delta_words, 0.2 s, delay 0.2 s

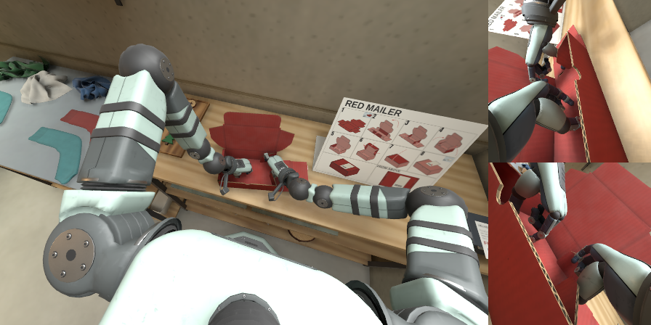R 99 656 332, -17 91 37, -36 -41 84, 29, tips 13 11 91, 13 68 92, 5 37 62, -8 34 56. L -5 667 301, -4 99 10, -93 0 -36, 16, tips 13 -20 104, 13 -60 105, 6 -36 62, -8 -34 55. Base. Head 17 62. Camera 1463, 0 88 47, 100 0 0

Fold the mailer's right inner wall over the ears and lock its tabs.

R right 56 up 5 near 31 ccw 13 open 1t500500500i500501499m500500500r500500500 L left 2 down 10 near 1 tipaway 0 close 15t504494499i500505500m500501500r500500500 B500500500
